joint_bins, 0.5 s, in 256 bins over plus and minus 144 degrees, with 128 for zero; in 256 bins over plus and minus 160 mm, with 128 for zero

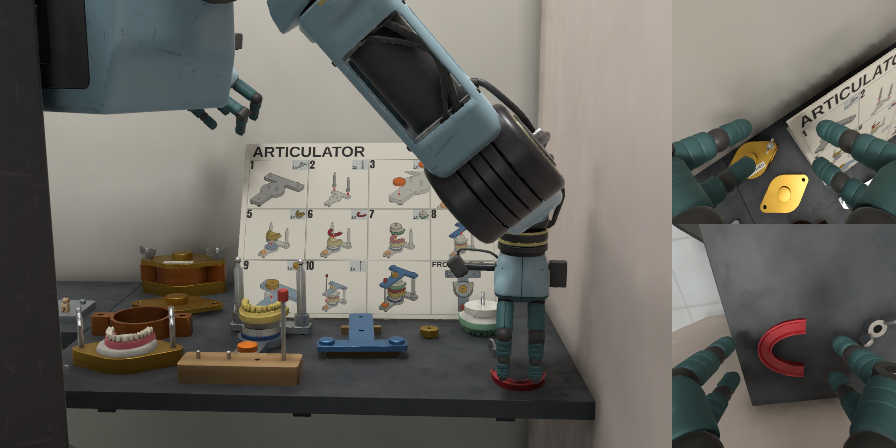R joints 24 33 -39 83 41 -85 -2, 467 -247 36, 0 0 -100, 87 49 0, 84, tips 19 -50 131, 19 50 131, -19 51 131, -19 -51 131. L joints 81 78 -87 126 -130 68 -33, 512 319 300, 60 12 -79, 5 -99 -11, 49, tips 18 33 116, 19 -33 116, -19 -32 116, -19 32 116. Torso joints 873. Base. Camera -428 -743 398, 73 65 -19, 66 -75 -1

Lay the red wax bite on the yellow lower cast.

128 128 128 128 128 128 128 123 128 135 119 128 121 119 128 121 119 128 135 118 128 128 128 128 128 128 128 113 128 128 128 128 128 128 128 128 128 128 128 128 128 128 128 128
